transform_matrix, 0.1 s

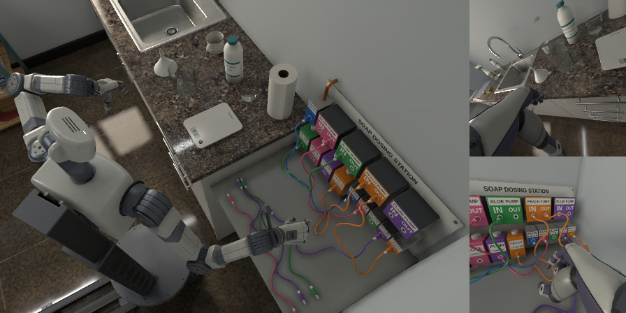R 318 -652 145, 65 5 -76, 32 -92 22, 17, tips 14 25 124, 15 70 126, 7 44 74, -10 41 66, -21 39 60. L 402 199 272, 0 0 -100, -100 0 0, 96, tips 15 12 123, 21 -106 124, 4 -106 125, -13 -107 122, -28 -104 102. Base. Camera -152 -688 1375, 42 26 -87, 47 -88 -4
right matrix: 0.688 0.322 0.651 0.318 0.387 -0.921 0.046 -0.652 0.614 0.220 -0.758 0.145; gripper: 0.017; thumb: 0.014 0.025 0.124; index: 0.015 0.070 0.126; middle: 0.007 0.044 0.074; ring: -0.010 0.041 0.066; little: -0.021 0.039 0.060
left matrix: 0.001 -1.000 -0.001 0.402 -1.000 -0.001 0.000 0.199 0.000 0.001 -1.000 0.272; gripper: 0.096; thumb: 0.015 0.012 0.123; index: 0.021 -0.106 0.124; middle: 0.004 -0.106 0.125; ring: -0.013 -0.107 0.122; little: -0.028 -0.104 0.102
base: 0.000 0.000 0.000

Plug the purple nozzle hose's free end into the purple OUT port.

right matrix: 0.588 0.546 0.596 0.319 0.516 -0.821 0.243 -0.605 0.623 0.164 -0.765 0.116; middle: 0.007 0.044 0.073
left matrix: 0.001 -1.000 -0.001 0.402 -1.000 -0.001 0.000 0.198 0.000 0.001 -1.000 0.272
